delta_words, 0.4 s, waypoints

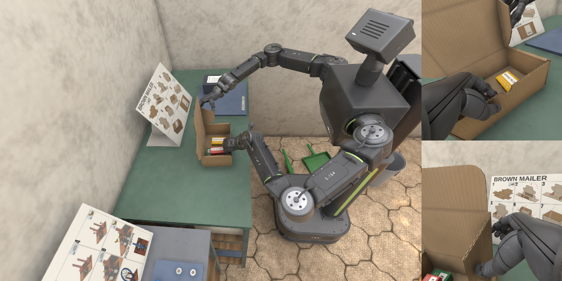R -98 686 779, -19 70 -69, -98 -13 14, 60, tips 11 3 104, 18 76 105, 3 76 105, -10 76 102, -23 77 91. L 20 786 647, 6 91 40, 98 1 -18, 0, tips 15 -34 104, 22 -45 105, 3 -43 104, -11 -42 102, -23 -40 92. Base. Camera 844, -7 75 66, 100 10 0

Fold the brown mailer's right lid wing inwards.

R left 4 near 12 tipnear 7 ccw 3 tipright 6 close 40t504532495i499484499m500491499r500494500l500495501 L right 2 down 4 away 1 tipaway 0 open 1t497479490i495513494m501504498r500502499l499499500 B500500500
